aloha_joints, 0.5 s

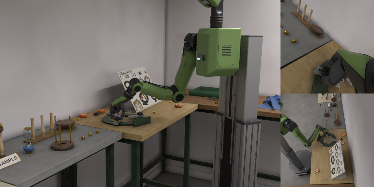R joints 2 23 109 -82 41, 479 -324 42, 0 0 -100, 82 -58 0, 18, tips 14 24 124, 15 69 125, 6 46 63, -10 43 56. Torso joints 816. Base. Camera 1032 1471 537, -35 -92 -18, -93 36 1
[0.033, 0.401, 1.908, -1.426, 0.708, 0.19, 0.014, 0.024, 0.124, 0.015, 0.069, 0.125, 0.006, 0.046, 0.063, -0.010, 0.043, 0.056, 0.816, 0.000, 0.000, 0.000]

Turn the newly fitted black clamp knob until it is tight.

[0.032, 0.401, 1.907, -1.424, 0.709, 0.10, -0.006, 0.031, 0.124, 0.034, 0.063, 0.125, 0.006, 0.046, 0.067, -0.010, 0.042, 0.060, 0.816, 0.000, 0.000, 0.000]
